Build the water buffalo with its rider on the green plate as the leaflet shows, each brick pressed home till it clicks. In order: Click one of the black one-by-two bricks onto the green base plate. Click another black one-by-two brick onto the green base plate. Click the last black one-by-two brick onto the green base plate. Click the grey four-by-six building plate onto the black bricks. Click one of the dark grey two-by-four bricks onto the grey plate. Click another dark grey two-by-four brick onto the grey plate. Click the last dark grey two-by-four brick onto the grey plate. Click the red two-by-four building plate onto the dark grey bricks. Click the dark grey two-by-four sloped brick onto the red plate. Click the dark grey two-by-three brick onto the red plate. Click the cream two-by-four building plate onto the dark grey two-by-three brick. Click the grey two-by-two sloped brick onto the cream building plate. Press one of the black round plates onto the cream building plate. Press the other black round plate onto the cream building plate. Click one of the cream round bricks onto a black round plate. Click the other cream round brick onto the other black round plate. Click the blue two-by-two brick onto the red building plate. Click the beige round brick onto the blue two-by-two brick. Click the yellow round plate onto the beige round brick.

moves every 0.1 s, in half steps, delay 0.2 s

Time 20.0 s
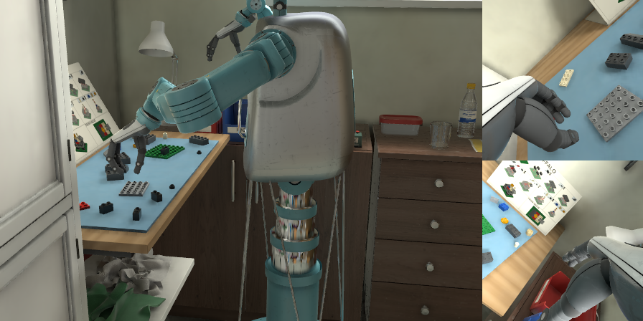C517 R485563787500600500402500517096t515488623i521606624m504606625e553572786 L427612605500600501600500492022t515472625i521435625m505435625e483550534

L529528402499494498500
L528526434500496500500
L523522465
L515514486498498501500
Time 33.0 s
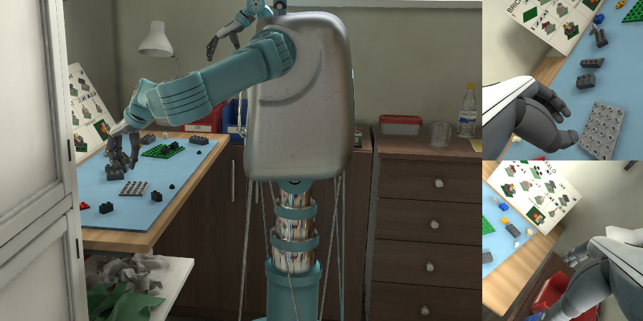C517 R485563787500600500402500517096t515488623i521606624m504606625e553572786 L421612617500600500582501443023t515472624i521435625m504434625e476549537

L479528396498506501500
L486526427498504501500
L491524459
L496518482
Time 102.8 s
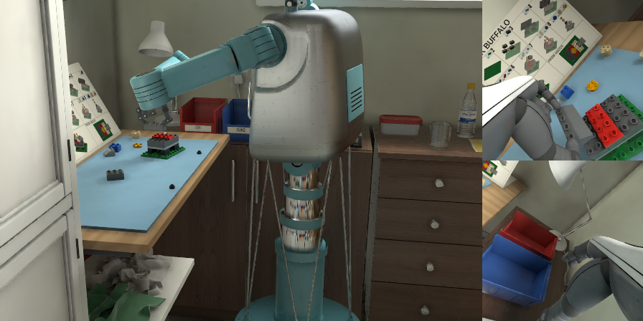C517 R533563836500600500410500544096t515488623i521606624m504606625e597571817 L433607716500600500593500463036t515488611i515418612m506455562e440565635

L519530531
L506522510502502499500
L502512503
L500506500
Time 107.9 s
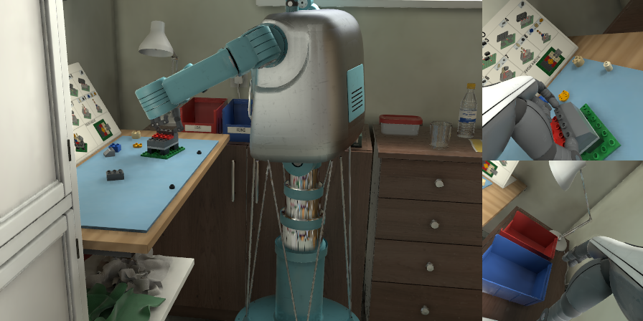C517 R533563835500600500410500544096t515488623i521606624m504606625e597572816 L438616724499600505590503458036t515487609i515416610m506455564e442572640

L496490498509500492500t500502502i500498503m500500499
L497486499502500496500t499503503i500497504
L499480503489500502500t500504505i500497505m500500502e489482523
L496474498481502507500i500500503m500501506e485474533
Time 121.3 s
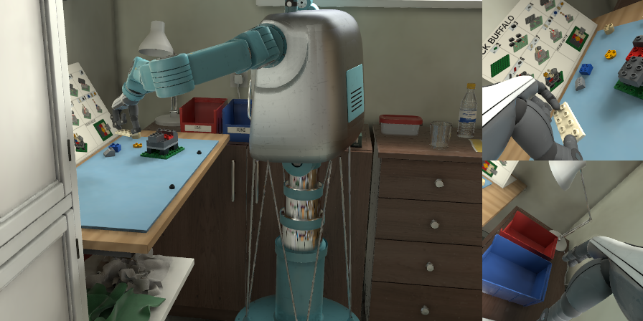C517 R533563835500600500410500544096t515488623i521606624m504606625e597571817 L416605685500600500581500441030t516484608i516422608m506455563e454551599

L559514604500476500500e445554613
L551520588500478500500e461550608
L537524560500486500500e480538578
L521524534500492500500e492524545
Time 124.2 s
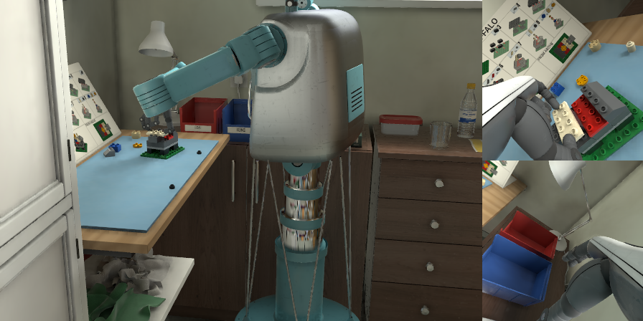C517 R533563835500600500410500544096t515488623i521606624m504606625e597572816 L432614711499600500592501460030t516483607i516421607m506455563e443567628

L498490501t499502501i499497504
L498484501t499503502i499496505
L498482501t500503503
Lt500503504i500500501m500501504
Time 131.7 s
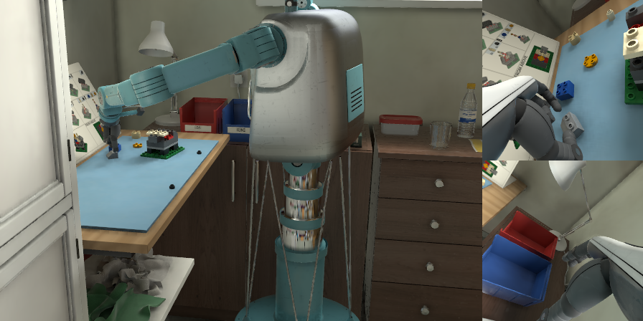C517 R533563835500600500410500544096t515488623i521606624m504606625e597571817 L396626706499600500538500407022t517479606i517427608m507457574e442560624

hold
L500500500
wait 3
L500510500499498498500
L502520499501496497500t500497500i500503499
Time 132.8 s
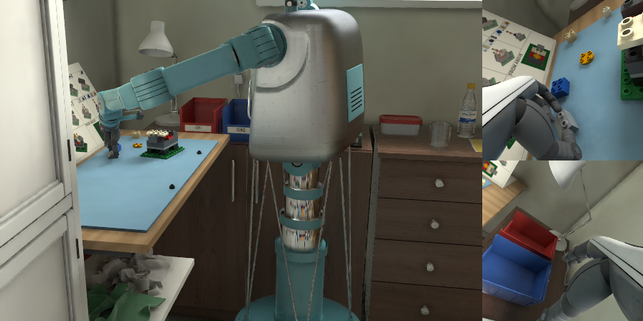C517 R533563835500600500410500544096t515488623i521606624m504606625e597571816 L397631706500600500538500408017t517476606i517431607m507457574e442562625

Lt500500499i501502499m500500499
Lt500497499i501504498m500500497
Lt500494498i501506497
Lm500500497
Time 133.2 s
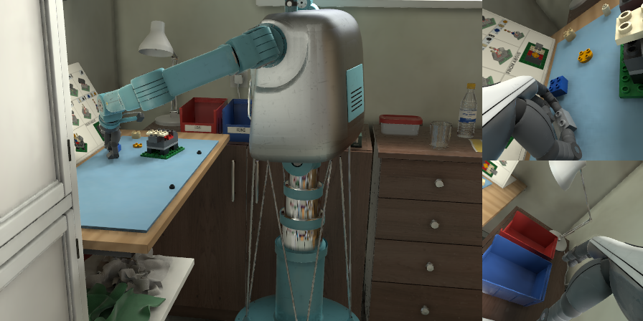C517 R533563835500600500410500544096t515488623i521606624m504606625e597571816 L396631706500600500538500408016t517476606i518432607m507457573e442563625

L500498500t501493499i501507498m500500497
L500486500m500500497
L503470501500498500500m500500497
L518448498500488500500m500500497
L538430498499474498500
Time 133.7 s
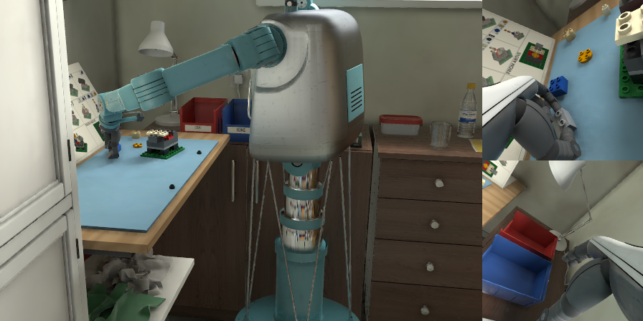C517 R533563835500600500410500544096t515488623i521606624m504606625e597571816 L397630706500600500539500408015t517475607i518433607m507457569e442562624

L561424496499460498500t500493497m500500497
L576430498500450500500
L583442498500444500500
L585456497500440500500m500499498
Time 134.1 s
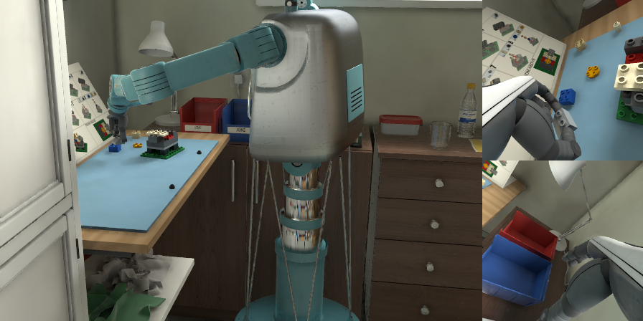C517 R533563835500600500410500544096t515488623i521606624m504606625e597571816 L406616705501600500557499418015t517475607i518433608m507457566e444556616

L580476496500442500500e493506516
L572494498499450498500
L549510500499466498500
L528520499499480498500
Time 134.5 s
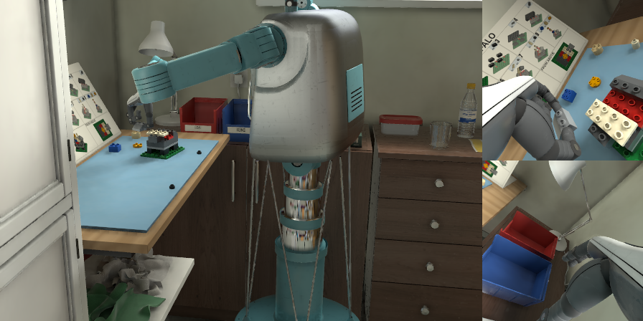C517 R533563835500600500410500544096t515488623i521606624m504606625e597572817 L423608704500600501585501448015t517475606i518432608m507456563e443557618

L513520499
L504512500
hold
hold
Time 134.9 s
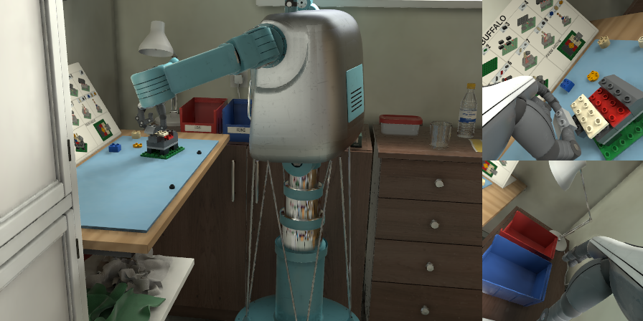C517 R533563835500600500410500544096t515488623i521606624m504606625e597572817 L429611704500600500591500459015t517475606i517432608m507456563e443560620

L500502500
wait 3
L502504503500498500500
L501506506
L501506506
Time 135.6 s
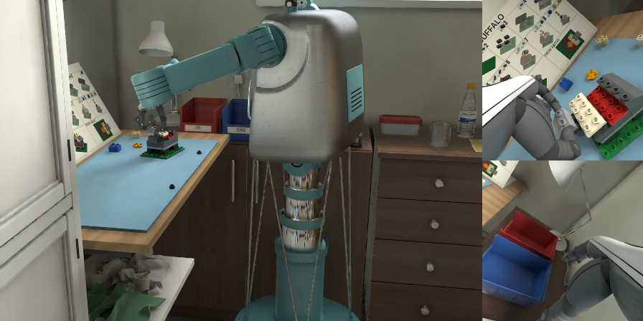C517 R533563835500600500410500544096t515488623i521606624m504606625e597572817 L429611704501600500591500459015t517475606i517432608m507456563e443561621

L501504502
L500506500
L500508500
L500510500
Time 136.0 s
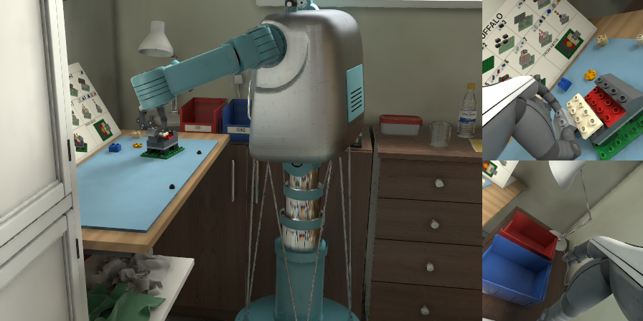C517 R533563835500600500410500544096t515488623i521606624m504606625e597572817 L429612705501600500592500460015t517475606i517432608m507456563e443561621

L502512499
L502516499
L503518498
hold
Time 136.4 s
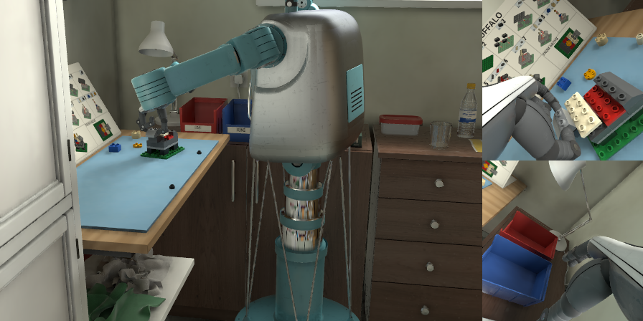C517 R533563835500600500410500544096t515488623i521606624m504606625e597572817 L429614705500600500592500460015t517474606i517432608m507456563e443562621

hold
hold
L502504499t500497499i500504499
L500498500t499500500i500501500
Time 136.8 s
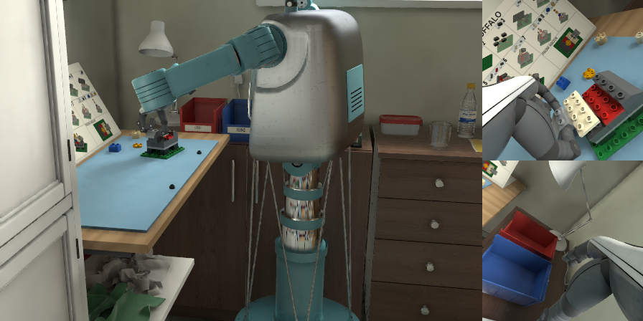C517 R533563835500600500410500544096t515488623i521606624m504606625e597572817 L429614705500600501592500460015t517474606i517432607m507456563e443562621

L498496501t500501500i500499500
L500492500t500502500i500498500
L500480500t500503500i500497500
L507470503501498502500
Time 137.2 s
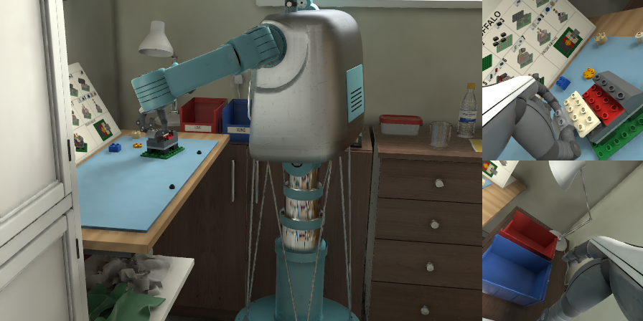C517 R533563835500600500410500544096t515488623i521606624m504606625e597572817 L429614705501600500592500460017t517475606i517430608m507456563e443562621

L545476517500496500500m500500501
L591490531500494500500t500497500i500503500m500501511e486520562
L616518540498492501500t501491500i501509500e490544588
L618544540498492501500t500497500i500501500e502564599
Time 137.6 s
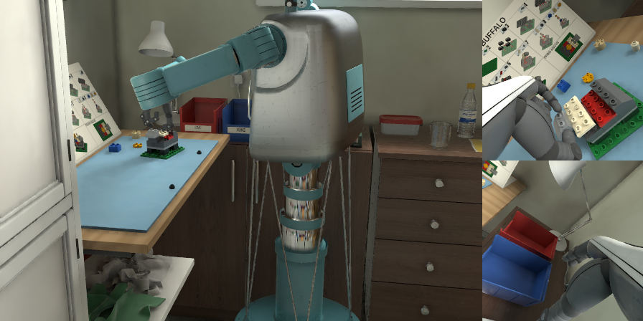C517 R533563835500600500410500544096t515488623i521606624m504606625e597571817 L438609708500600501593500462020t517477606i517429607m507456566e441563627

L604564535500494500500t500498499i500502499m500500501
L582568527500496500500t500500501i500503500m500500501
L553558517t500499500
L526544508t500497501i500504501
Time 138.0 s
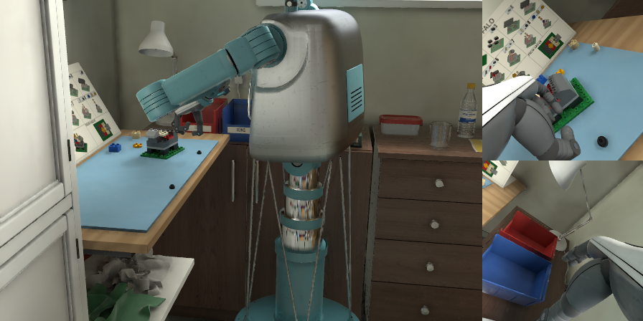C517 R533563835500600500410500544096t515488623i521606624m504606625e597571817 L460621715500600500594501467012t517473606i517434607m507457573e444577645

L508526502t500496500i500503500
L503514501
Li500501500
L500502500500498500500t500500499i500502499m500500499
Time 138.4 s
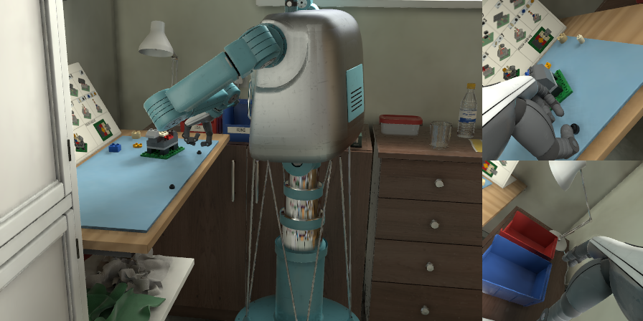C517 R533563835500600500410500544096t515488623i521606624m504606625e597571817 L463627716500600500594500467006t517469607i518438608m507457574e447581647

Li500501500m499500500
hold
Lt500498499i500503499m500500499
Lt500500501i500501500m500499500
L500502500t500498500i500502499m500500499
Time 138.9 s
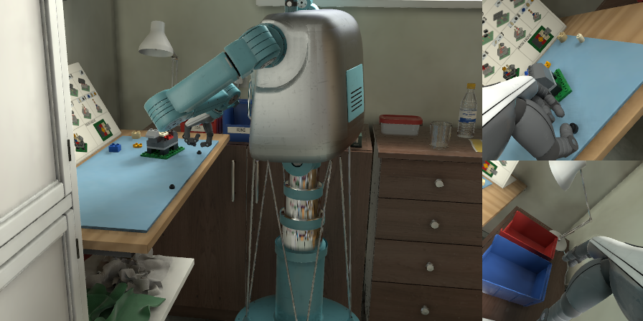C517 R533563835500600500410500544096t515488623i521606624m504606625e597572817 L464627716500600500595500468004t517468606i518440607m506457573e447581647

L501508497499502498500t500500501i500498501m500500501
L504516495m500500501
L504518495500502500500e500500496
L502518499
L500510500
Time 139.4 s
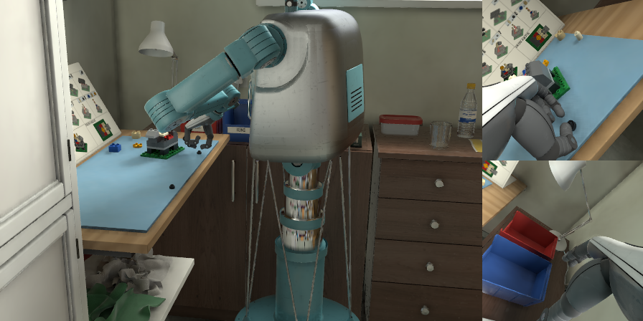C517 R533563835500600500410500544096t515488623i521606624m504606625e597572817 L464630716500600500594500467005t517468606i518439608m506457574e447582646

hold
hold
L500500500t500497500i500503500
Lt500495500i500505500
Li500505500
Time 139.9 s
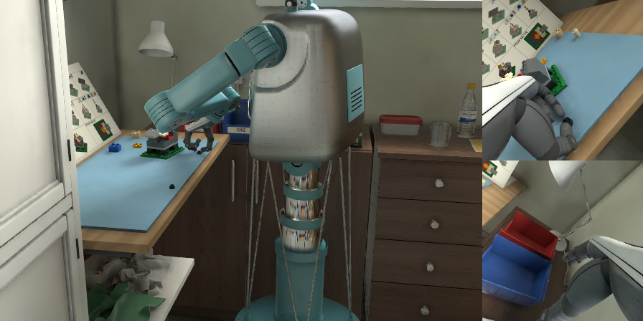C517 R533563835500600500410500544096t515488623i521606624m504606625e597572817 L464631716500600500594500467004t517467607i518439608m506457574e447582646

Li500505500
Li501505500
Lt500503499i500501499
L500502500t501501498i501502498m500500498
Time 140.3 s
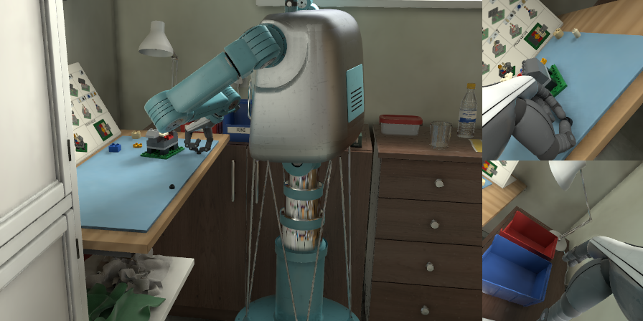C517 R533563835500600500410500544096t515488623i521606624m504606625e597572817 L464631716500600500594500467000t517464607i518444609m506457574e447582646

L500504500i500501498m500500497
L500504500t500498499i500503499m500500497
Lt500498500m500500497
Lm500500497
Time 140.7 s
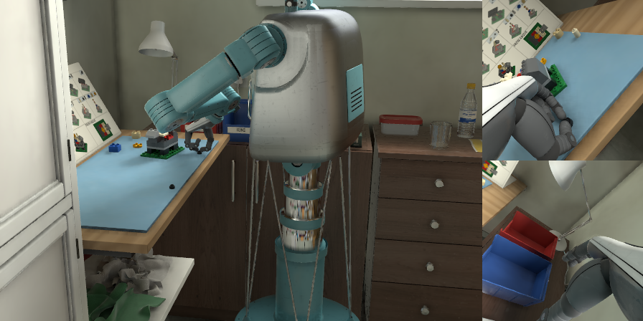C517 R533563835500600500410500544096t515488623i521606624m504606625e597572817 L464632716500600500594500466000t518465605i519445607m506457572e447582646

hold
Lm500500498
L500500500
L500486500
L497466499
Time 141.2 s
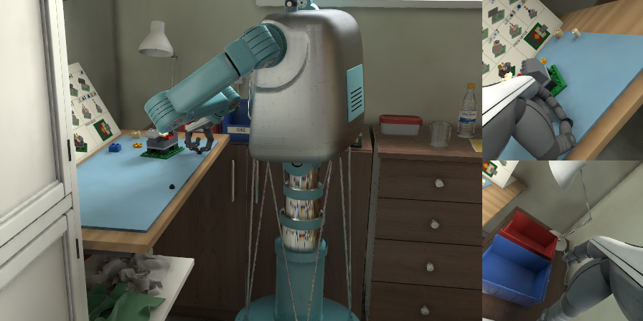C517 R533563835500600500410500544096t515488623i521606624m504606625e597572817 L464632716500600500594500467000t518465606i519445608m506456569e447582646

L476438496
L450416491e469446477
L421408482e465428458
L402416478500502500500e472424440
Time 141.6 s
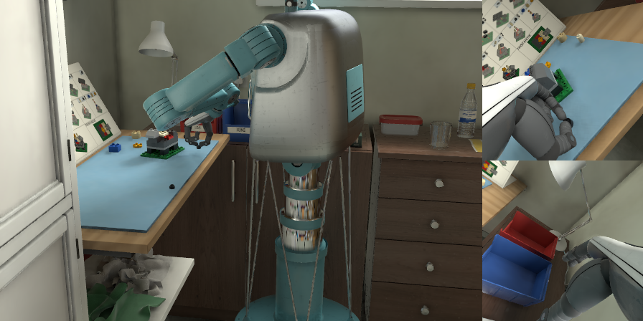C517 R533563835500600500410500544096t515488623i521606624m504606625e597571817 L461622715500600500594500466000t518465606i519446608m506456568e444576644

L393440479e484436432
L399466480
L427494484
L459514490500500500500
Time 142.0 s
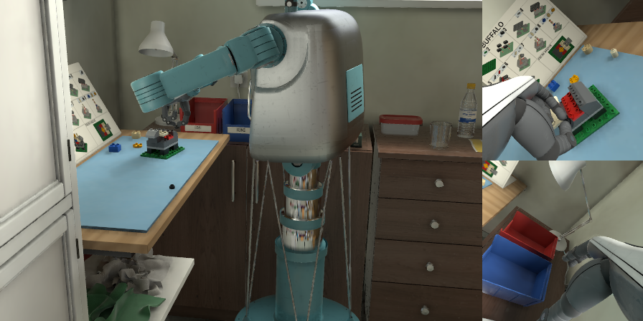C517 R533563835500600500410500544096t515488623i521606624m504606625e597572817 L441607711500600500594500466000t518465606i519446608m506456568e440563631

L484518496
L495512499
L500506500
hold
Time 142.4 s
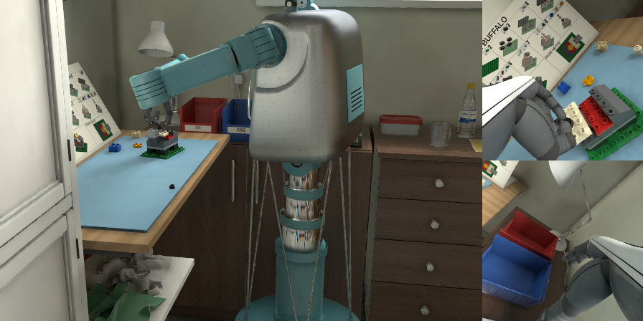C517 R533563835500600500410500544096t515488623i521606624m504606625e597572817 L433609709501600500594499465000t518465606i519446608m506456568e441563628

hold
hold
L498504497503500501500
L496508493504500502500
L496508493
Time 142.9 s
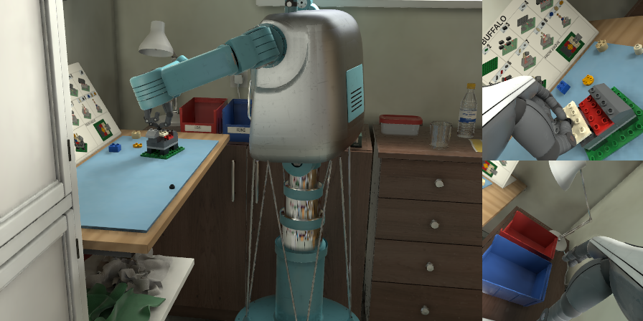C517 R533563835500600500410500544096t515488623i521606624m504606625e597572817 L433610709500600500594500466000t518465606i519446608m506456568e441563628

L499506498503500501500
L498506501
L500506500
L500508500
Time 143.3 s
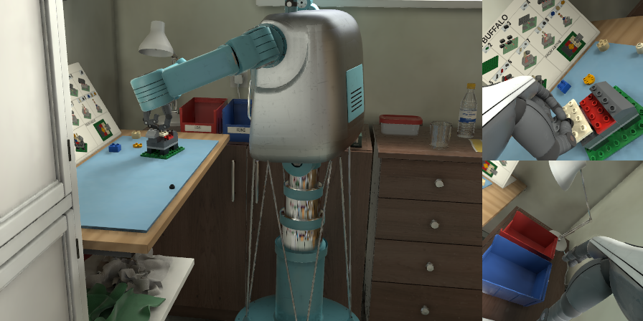C517 R533563835500600500410500544096t515488623i521606624m504606625e597572817 L432611708499600502594502466000t518465606i519446608m506456568e442564626

L502512499
L501516497
L501518497
L501518497
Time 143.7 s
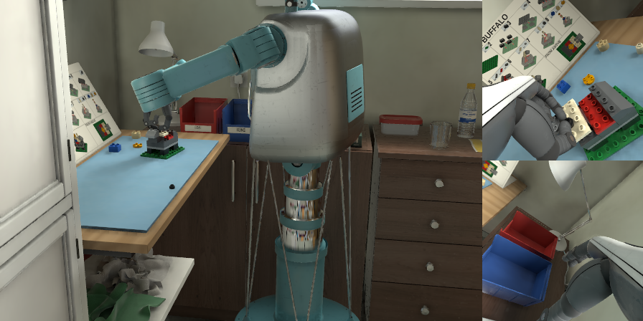C517 R533563835500600500410500544096t515488623i521606624m504606625e597572817 L432612708499600503594502466000t517465605i519446607m506456568e442564626

hold
hold
L498518497500500496500
L498518497500500493500
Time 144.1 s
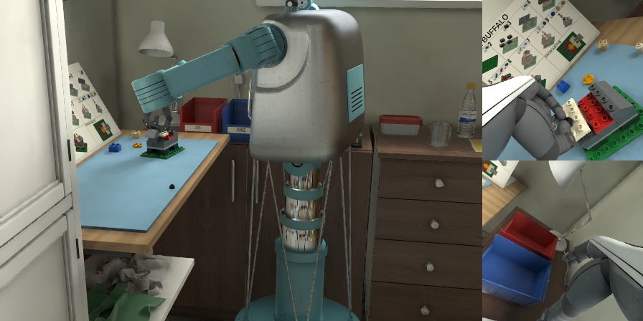C517 R533563835500600500410500544096t515488623i521606624m504606625e597572817 L432612708499600503594502466000t517465605i519445607m506456568e442564626

hold
hold
L498516497
hold
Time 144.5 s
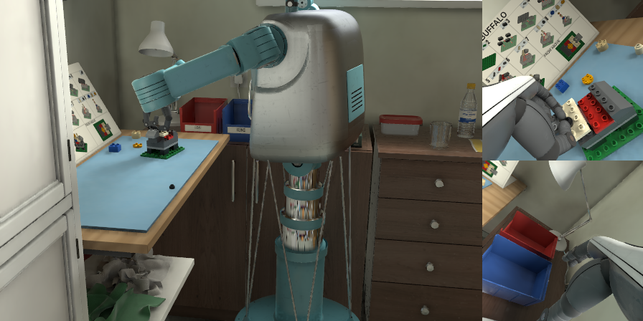C517 R533563835500600500410500544096t515488623i521606624m504606625e597572817 L432612708501600504594500465000t518465605i519445607m506456568e443564625

hold
L498518497502498496500
L497518495504498495500
hold
L497518495499500498500
L498516497
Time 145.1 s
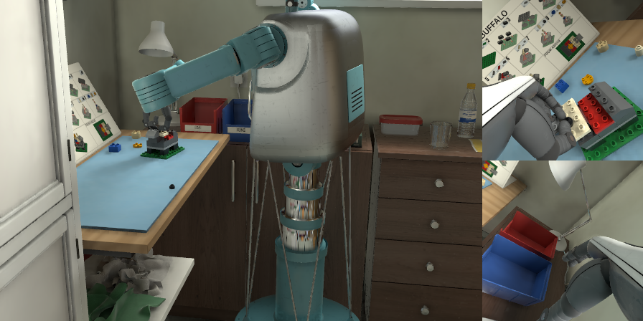C517 R533563835500600500410500544096t515488623i521606624m504606625e597572817 L432612708503600507594500466000t518465605i519445607m506456568e443564623

hold
hold
L498516497501500497500
L497516495505500497500
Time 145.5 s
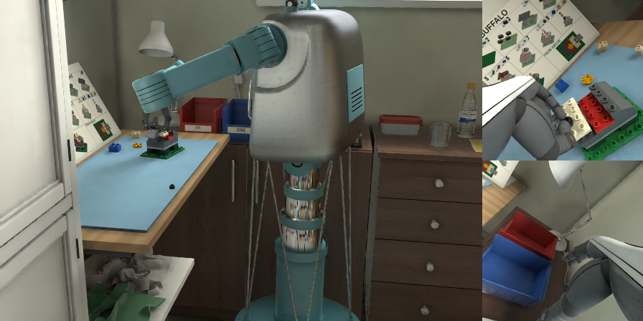C517 R533563835500600500410500544096t515488623i521606624m504606625e597572817 L432612708503600507594500466000t518465605i519445607m506456568e443564623

hold
hold
hold
L500504500490498504500
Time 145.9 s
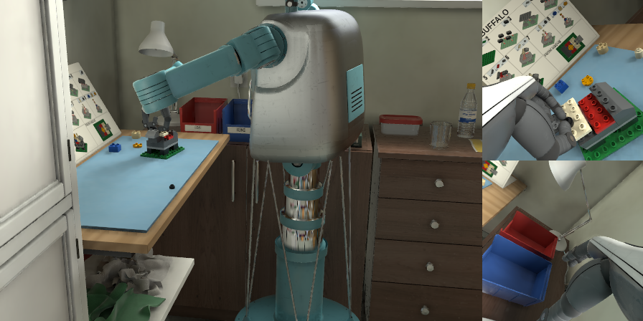C517 R533563835500600500410500544096t515488623i521606624m504606625e597572817 L432612708503599510594500465000t518465605i519446607m506457568e444564621

L502494503484498508500
Lt500499500i500501500
L501494502t500501499i500499499
L500498500498500501500t500502499i500498499
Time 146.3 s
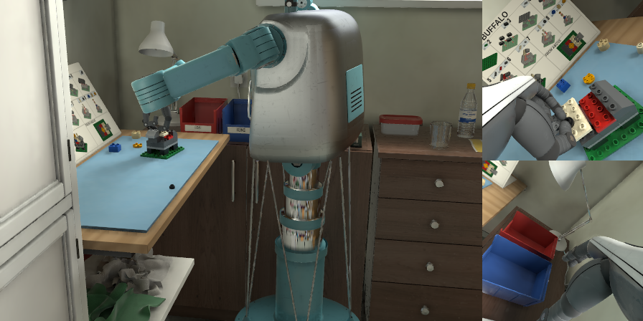C517 R533563836500600500410500544096t515488623i521606624m504606625e597572817 L432612708500600503594501466000t518465606i519446608m506457568e442564625

Lt500503500i500497500
Li499494501m500500502
L502498499t500500501m500501503
L513486494499500498500m500501504
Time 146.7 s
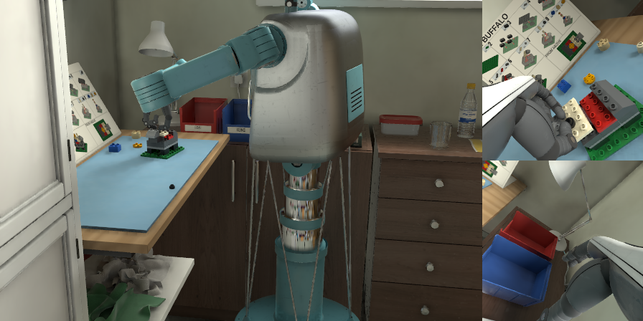C517 R533563835500600500410500544096t515488623i521606624m504606625e597572817 L432611708499600502594501466002t518467606i519443607m506457568e442564626

L523478491496500498500e495486503
L517482494m500500502
Lm500499502
hold
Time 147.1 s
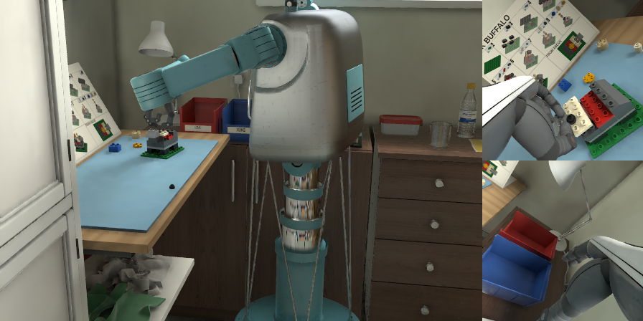C517 R533563835500600500410500544096t515488623i521606624m504606625e597571817 L435608707500600500594500466003t518466606i518439608m506458572e441562626

hold
L501510502498498501500
L502518503
L501520502500498500500
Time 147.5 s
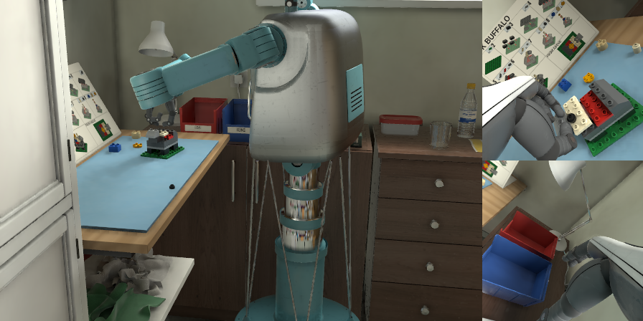C517 R533563835500600500410500544096t515488623i521606624m504606625e597571817 L435609707500600500594500466003t518467606i518439608m506457574e441562627

L498518501
L499518498m500500501
L502520496
L505518497
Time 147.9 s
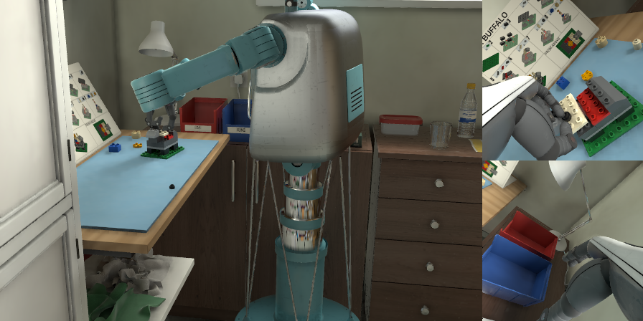C517 R533563835500600500410500544096t515488623i521606624m504606625e597571817 L435612707499600500595501467003t518467606i518440606m506457574e442564627

Li499498503
hold
Li499498504
L503514498
L504502500t500501500i499497505
L503490501i499497505
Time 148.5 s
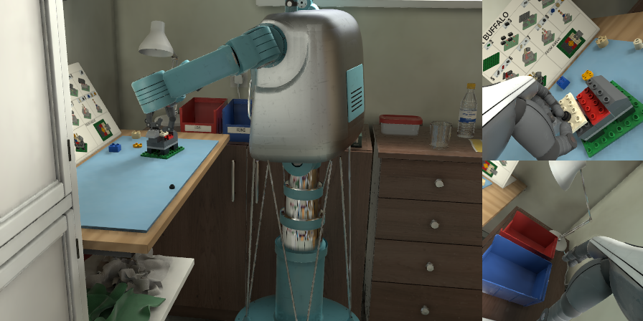C517 R533563835500600500410500544096t515488623i521606624m504606625e597572817 L435612707498600501595502468003t518466606i518440605m507457574e442565626

L501482502i499497504
L497476495
L482472462500506500500i500501498
L465474423500514500500e530450400
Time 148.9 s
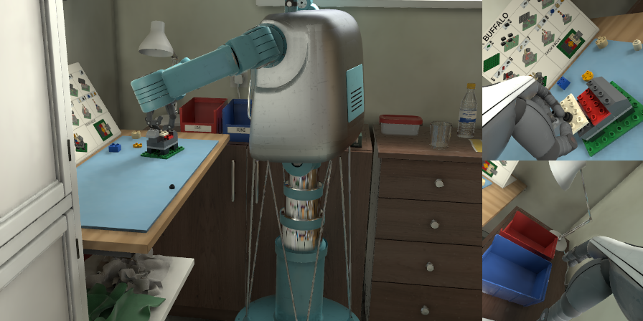C517 R533563835500600500410500544096t515488623i521606624m504606625e597572817 L435609707500600500594500467005t518467606i517437610m507457574e442563627

L476486388500518500500e558440364
L500500369500520500500
L518514365499520498500
L524520366499518498500
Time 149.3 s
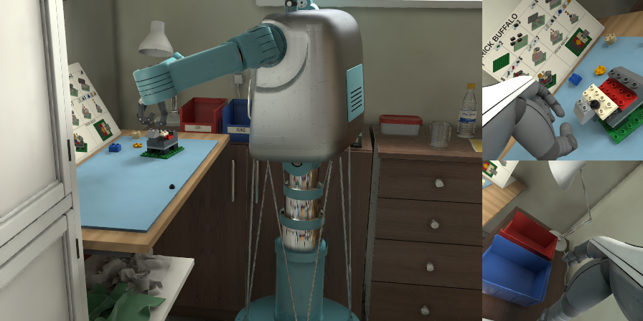C517 R533563835500600500410500544096t515488623i521606624m504606625e597572816 L430606689499600500591500458005t518467606i518438608m507457574e453552601

L527530368500518500500
L534534371500516500500
L543542375502514499500
L546548383502514499500e598434473
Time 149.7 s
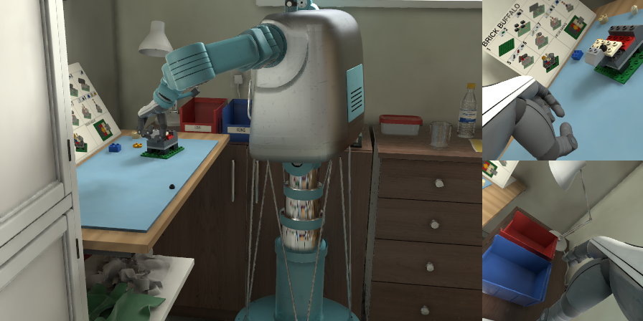C517 R533563835500600500410500544096t515488623i521606624m504606625e597572817 L436611661499600500584500446005t518467606i518438608m507457574e479536580

L548554398500512500500e573462486
L544556419500510500500e553488491
L537546449
L525532473499502498500
